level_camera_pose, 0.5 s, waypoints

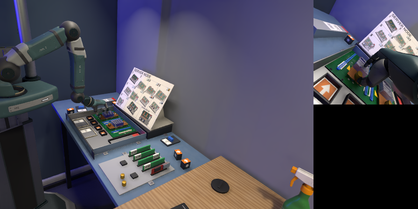R -295 651 1261, 23 95 21, 70 -31 64, 25, tips 13 19 124, 15 74 125, 6 43 74. Base. Camera 1548, 4 40 92, 100 -9 0
R426663565523595521570469564025t500500500i500500500m500500500 B500500500

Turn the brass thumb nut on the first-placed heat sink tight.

R428660571522595521569469566021t505504500
